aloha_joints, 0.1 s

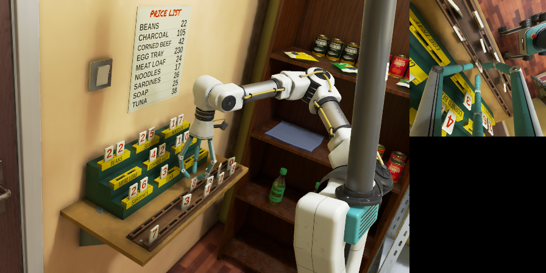R joints 129 40 -105 119 108 -83 -56, 564 -109 68, -1 0 -100, -66 75 1, 28, tips 0 -20 199, 17 10 199, -18 10 199. Torso joints 177. Base. Camera -80 733 711, 54 -72 -43, -74 -65 17
[2.252, 0.691, -1.826, 2.072, 1.891, -1.449, -0.972, 0.16, 0.000, -0.020, 0.199, 0.017, 0.010, 0.199, -0.018, 0.010, 0.199, 0.177, 0.000, 0.000, 0.000]

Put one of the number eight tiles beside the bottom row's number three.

[2.232, 0.690, -1.837, 2.077, 1.867, -1.433, -0.968, 0.11, 0.000, -0.016, 0.199, 0.013, 0.008, 0.199, -0.014, 0.008, 0.199, 0.177, 0.000, 0.000, 0.000]
